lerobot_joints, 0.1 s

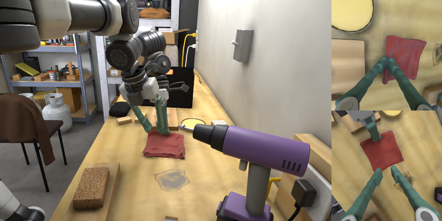R joints 123 5 -93 82 -73 -8 96, 640 40 1004, 28 21 -94, 92 -35 19, 24. L joints 127 26 -117 81 -49 14 -35, 679 166 918, 12 -29 -95, -10 -96 28, 1. Torso joints 448. Camera 662 -543 1309, 2 92 -39, 100 -2 2
{"right_j1.pos": 123.1, "right_j2.pos": 4.8, "right_j3.pos": -92.7, "right_j4.pos": 81.5, "right_j5.pos": -72.8, "right_j6.pos": -7.9, "right_j7.pos": 95.6, "right_grip.pos": 19, "left_j1.pos": 126.6, "left_j2.pos": 25.6, "left_j3.pos": -117.3, "left_j4.pos": 80.9, "left_j5.pos": -49.5, "left_j6.pos": 14.3, "left_j7.pos": -34.8, "left_grip.pos": 1, "t1.pos": 447.7}

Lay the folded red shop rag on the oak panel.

{"right_j1.pos": 123.1, "right_j2.pos": 4.8, "right_j3.pos": -92.7, "right_j4.pos": 81.5, "right_j5.pos": -72.8, "right_j6.pos": -7.9, "right_j7.pos": 95.6, "right_grip.pos": 19, "left_j1.pos": 128.4, "left_j2.pos": 27.8, "left_j3.pos": -116.5, "left_j4.pos": 82.2, "left_j5.pos": -50.8, "left_j6.pos": 16.0, "left_j7.pos": -34.9, "left_grip.pos": 0, "t1.pos": 447.7}
